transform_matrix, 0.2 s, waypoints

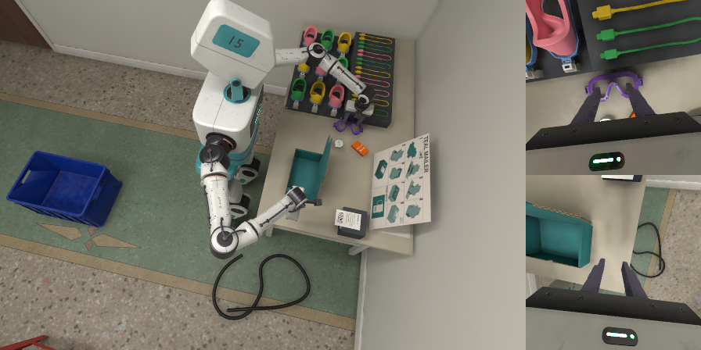R 379 -259 922, 6 17 -98, 0 -99 -17, 40. L 587 325 839, 0 12 -99, 100 0 0, 60. Base. Camera 313 -688 2159, -8 41 -91, 97 24 2
right matrix: 0.998 0.005 0.057 0.379 -0.005 -0.985 0.171 -0.259 0.057 -0.171 -0.984 0.922; gripper: 0.040
left matrix: -0.002 1.000 -0.002 0.587 0.993 0.002 0.120 0.325 0.120 -0.002 -0.993 0.839; gripper: 0.060
base: 0.000 0.000 0.000

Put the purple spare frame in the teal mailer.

right matrix: 0.998 0.003 0.060 0.380 -0.008 -0.985 0.170 -0.258 0.060 -0.170 -0.984 0.922
left matrix: -0.002 1.000 0.000 0.588 0.992 0.002 0.124 0.325 0.124 0.000 -0.992 0.817
base: -0.001 0.000 0.000
